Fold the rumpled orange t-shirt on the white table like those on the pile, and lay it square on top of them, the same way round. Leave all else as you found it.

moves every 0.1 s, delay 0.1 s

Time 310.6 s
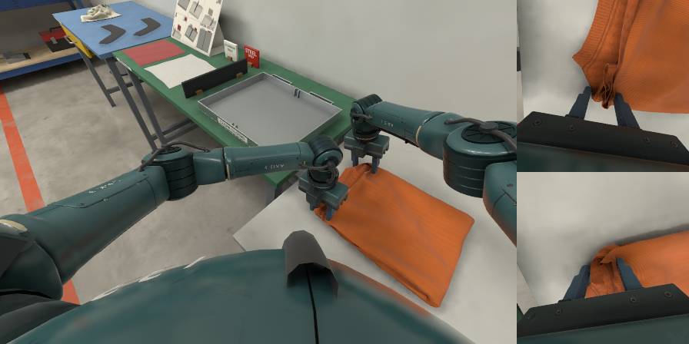C549 R589627365531595490566472431050e578551299 L545632324517598491568482429042e463573313 E510550

hold
hold
hold
hold
R506504495498500498490 L504503496498501498492
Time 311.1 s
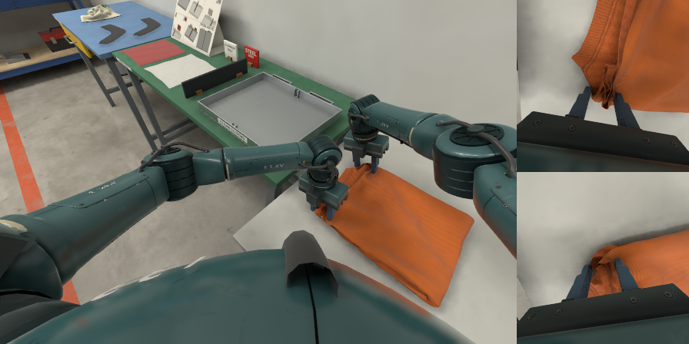C549 R590627364533593488565468432043e576552300 L546632324519598490568480429042e463574313 E510550

R507503494498500498490 L505503495496501496490
R507503494498501499490 L506503495495500495490
R506501495499501499490 L505502496495500495490
R504500497500500499490 L505502495496500496490
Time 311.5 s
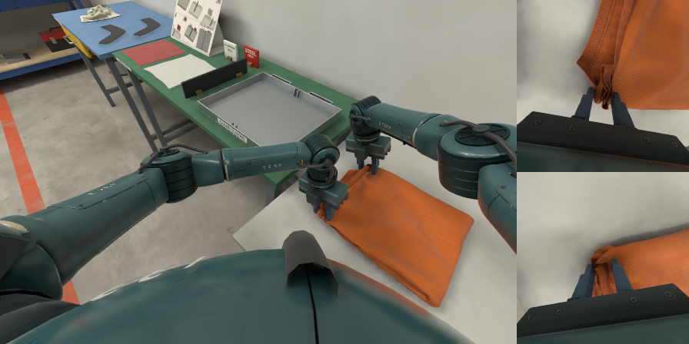C549 R592628362534593486564466432027e577552299 L547632322523596486567474430027e462575312 E510550

R503499498500500500490 L504501496498500498490
R503498498500500500500 L504501497
R502499497500500500493 L503501498500500500492
R503499497500500500493 L502500497500500500493
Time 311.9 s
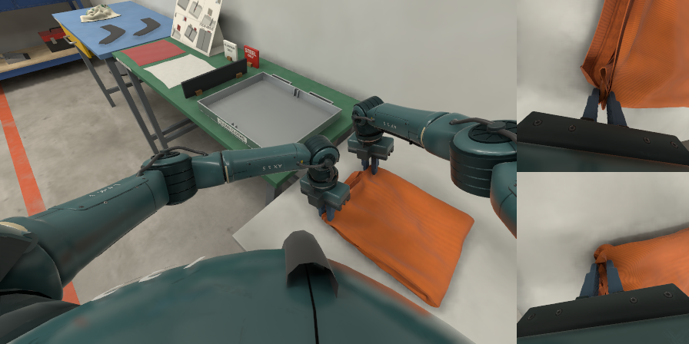C549 R593627361535593486564465432015e580550299 L548632321525595483566470431015e462575312 E510550

R502500498500500500495 L501501498500500500495
R502500499500500500495 L501502499500500500495
hold
hold
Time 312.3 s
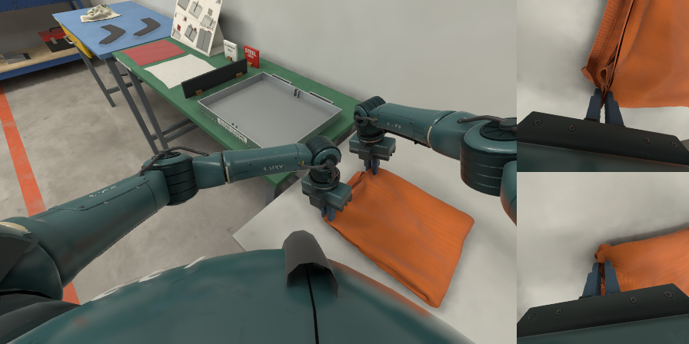C549 R593627360535593486564465432009e583549298 L549631320526595483565470431009e462575312 E510550

L499502500500500501500
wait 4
R502493499502500502500 L501494498502500502500
R504484498504500504500 L503485495504500504500
R507474497507500507500 L506474493506500506500
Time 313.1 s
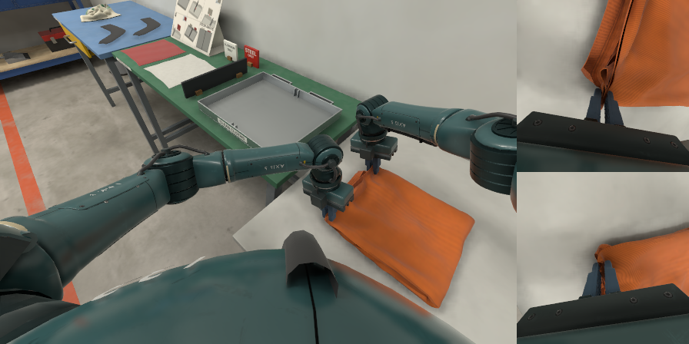C549 R594625359534593488565468431008e585547297 L550629319524596485566472430008e463575312 E510550

R507468496509500509500 L507466492507500507500
R507464495509500510500 L506463493508500508500
R506463495509500510500 L504463493507500508500
R506463495509501508500 L503462494507501508500e519478503
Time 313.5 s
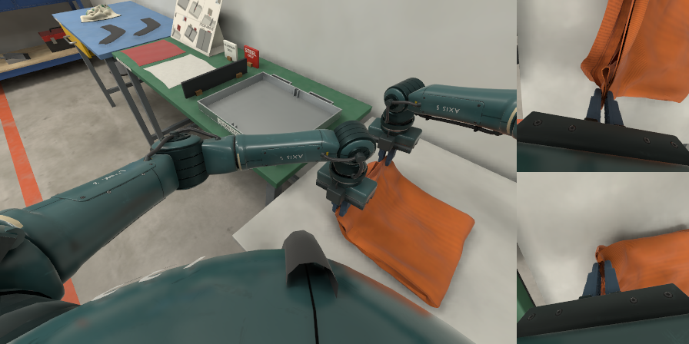C549 R596614358523597498568482429008e601536290 L552617317516599494568485428008e468567314 E510550

R506463494508503507500 L503461494507502507500
R505462493508503507500e524480475 L502461493508503507500
R504465493507503507500e520481476 L500464493507503506500e515471502
R502477495505502504500 L500477495504502504500e509478502
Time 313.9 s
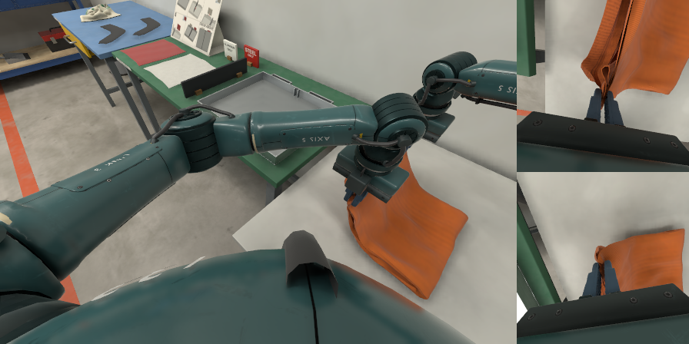C549 R599596354512599511567500426008e613527280 L553599314504600506567502425008e476557315 E510550

R501492498 L500493499501501502500e503490501
Le500499500
L500500500
R500499501
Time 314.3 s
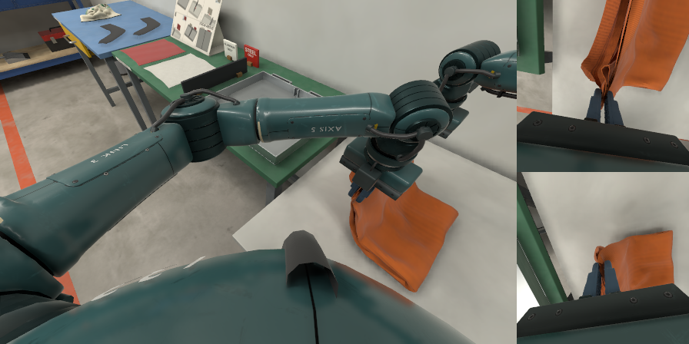C549 R599592353509599513566504425008e616524275 L553595313502600508566505425008e478551316 E510550

hold
hold
hold
hold
R501492499502501502500 L499492499501500501500e503490501
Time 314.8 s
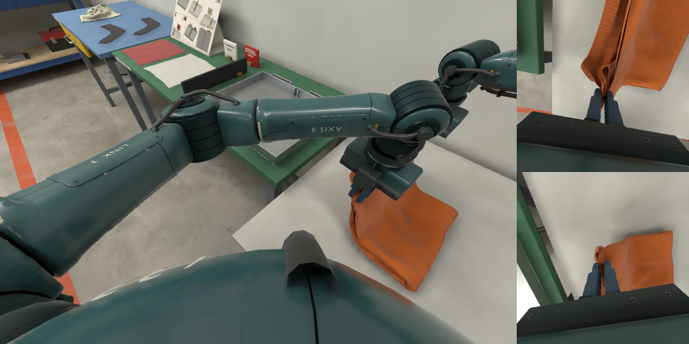C549 R599592353509599513566504425008e616524276 L553595313502600508566505425008e478551316 E510550

R502483497503501503500 L499482498503501502500e503476503
R503473495505502504500 L500471496504502503500e507463502
R503468493505503504500 L499466495504503505500e508457500
R504463492506504505500 L498462496505503505500e506451497
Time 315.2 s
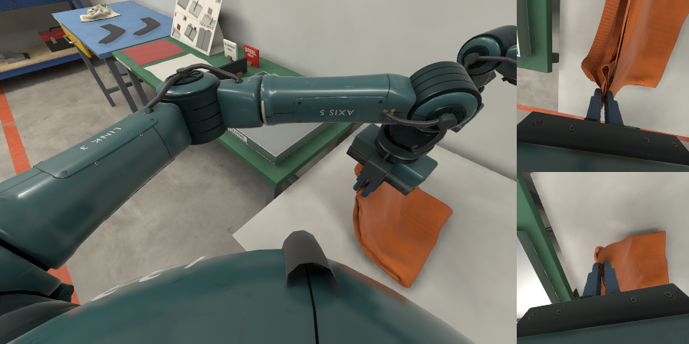C549 R600584351505598518564510424008e619522272 L553586312499599512564510424008e480542316 E510550

R504463491506504505500 L497461496506504505500e505450494
R504464490506505504500 L496462496506505505500e504452491
R504466489505506504500 L495464497505506505500e503459490
R503468489505506504500 L495468498505506504500e501466490
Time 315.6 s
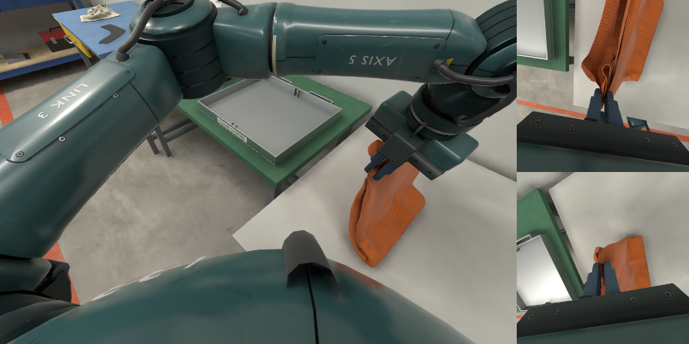C549 R601571348501597525559520422008e624517263 L552572311494598520559520422008e482522314 E510550

R503471489505507504500 L494471499505506504500e500469490
R503473488506508503500 L493474500505507504500e497474492
R503474487506509503500 L492475501505509503500e494475493
R502475485505510503500 L491476502505510503500e491474492
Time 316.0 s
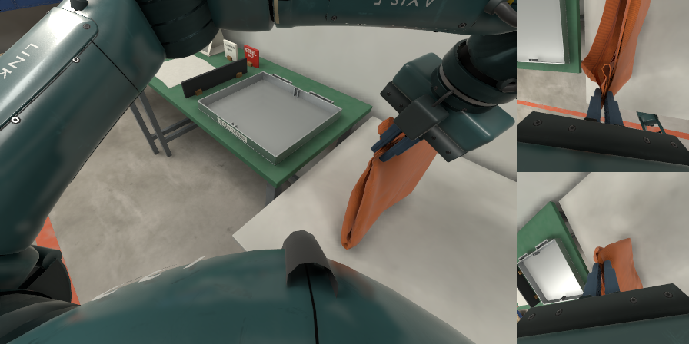C549 R602559343498595532550529418008e627515254 L550559311491596528550529418008e481509310 E510550

R502476483505511503500 L490476504505511503500
R502477482505512502500 L491478505505512503500
R502479482505513502500 L491480505505512502500
R501482482504513502500 L491482506505512502500
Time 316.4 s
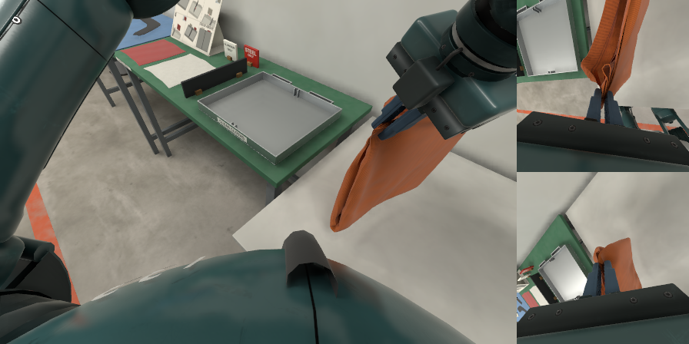C549 R602549336500592540536537414008e630515246 L546549312492593536536536414008e477500308 E510550

R501484481505513501500 L492484507505512502500
R501486482505513501500 L493487506505512501500
R500488482505513501500 L494489506505512501500
R500490482505512501500 L495491506505512501500
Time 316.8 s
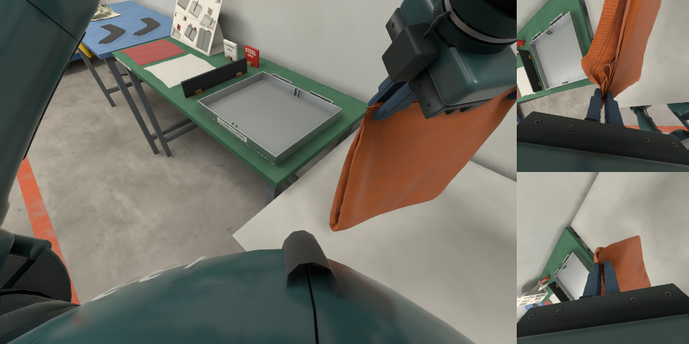C549 R602541327507588546517544412008e632515239 L543541315499589545517544412008e471496309 E510550

R500493482504512501500 L496493506505512501500
R499494482504512501500 L497494506505512500500
R499494482504512500500 L497494506504511500500
R499494482505512500500 L498494506504511500500
